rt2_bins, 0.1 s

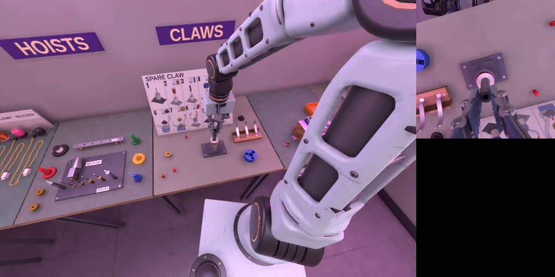R 381 156 1019, 3 3 -100, -31 95 2, 17. Camera -9 143 1519, 56 6 -83, 11 -99 0

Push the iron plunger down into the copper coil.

0 128 129 124 126 131 128 241
